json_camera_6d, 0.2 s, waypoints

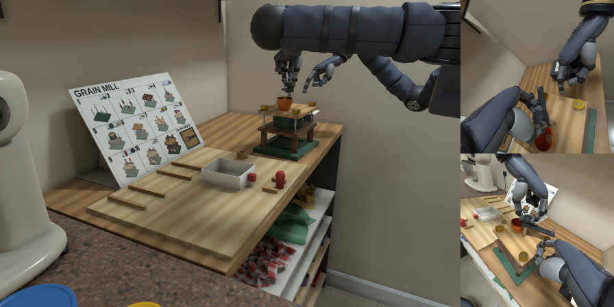R 332 -221 1186, -4 100 2, -99 -4 16, 0, tips 32 78 95, 29 110 121, 5 40 64, -10 37 59, -22 37 54. L 205 -240 1115, 1 94 35, 23 34 -91, 21, tips 16 -30 124, 23 -64 125, 5 -67 125, -10 -41 58, -21 -40 53. Camera 1308, -1 -94 -35
{"right": {"position": [0.332, -0.221, 1.186], "rotation": [-0.158, 0.010, -0.987, -0.987, -0.045, 0.157], "gripper": 0.000, "thumb": [0.032, 0.078, 0.095], "index": [0.029, 0.110, 0.121], "middle": [0.005, 0.040, 0.064], "ring": [-0.010, 0.037, 0.059], "little": [-0.022, 0.037, 0.054]}, "left": {"position": [0.205, -0.240, 1.115], "rotation": [0.974, -0.086, 0.212, 0.228, 0.336, -0.914], "gripper": 0.021, "thumb": [0.016, -0.030, 0.124], "index": [0.023, -0.064, 0.125], "middle": [0.005, -0.067, 0.125], "ring": [-0.010, -0.041, 0.058], "little": [-0.021, -0.040, 0.053]}}

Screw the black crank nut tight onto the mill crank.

{"right": {"position": [0.333, -0.222, 1.186], "rotation": [-0.158, 0.010, -0.987, -0.987, -0.045, 0.157], "gripper": 0.000, "thumb": [0.033, 0.078, 0.095], "index": [0.029, 0.110, 0.121], "middle": [0.005, 0.040, 0.064], "ring": [-0.010, 0.037, 0.059], "little": [-0.022, 0.037, 0.054]}, "left": {"position": [0.204, -0.241, 1.116], "rotation": [0.985, 0.054, -0.162, -0.170, 0.346, -0.923], "gripper": 0.006, "thumb": [0.017, -0.050, 0.117], "index": [0.022, -0.055, 0.122], "middle": [0.005, -0.057, 0.121], "ring": [-0.010, -0.042, 0.057], "little": [-0.021, -0.041, 0.052]}}
